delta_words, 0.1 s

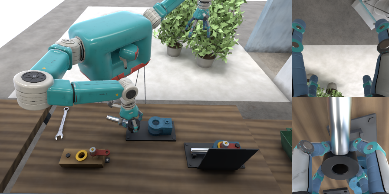R -65 625 449, 1 100 -4, 87 1 49, 52, tips 0 -23 122, 22 0 122, 0 42 123, -42 0 123. L 301 378 921, 0 100 0, -72 0 -70, 126, tips 0 73 123, 73 0 123, 0 -73 123, -73 0 123. Base. Camera 727, 1 70 71, 100 -1 0

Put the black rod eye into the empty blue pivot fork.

R left 5 down 4 away 19 tipaway 2 ccw 14 tipright 1 close 15t500525486i465499476m502461485r540499485 L right 0 tipaway 0 B500500500
